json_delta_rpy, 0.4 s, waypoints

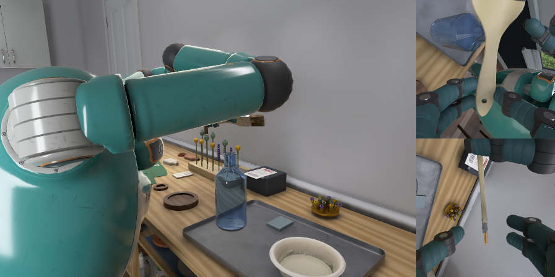R 415 174 352, 72 33 -61, 31 64 71, 50, tips 0 -34 146, 12 33 147, -12 33 147. L 364 249 313, -30 -64 -71, -29 -64 71, 15, tips 0 16 145, 12 -15 147, -12 -17 146. Base. Camera 160 -648 447, 21 96 -21, 98 -22 -3

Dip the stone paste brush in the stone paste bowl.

{"right": {"position": {"x": 40.0, "y": 16.8, "z": -34.8}, "rotation": {"roll": -1.8, "pitch": -0.6, "yaw": -4.0}, "grip": 0.40, "thumb": {"thumb_x": 0.0, "thumb_y": -0.3, "thumb_z": 0.0}, "index": {"index_x": 0.0, "index_y": 0.3, "index_z": 0.1}, "middle": {"middle_x": 0.0, "middle_y": 0.3, "middle_z": 0.1}}, "left": {"position": {"x": 0.7, "y": 0.5, "z": -0.2}, "grip": 0.01, "thumb": {"thumb_x": 0.0, "thumb_y": -13.3, "thumb_z": -5.6}, "index": {"index_x": 0.0, "index_y": 12.8, "index_z": -4.8}, "middle": {"middle_x": 0.0, "middle_y": 9.6, "middle_z": -3.9}}, "base": {"forward": -0.1, "left": 0.1, "turn_left": 0.0}}
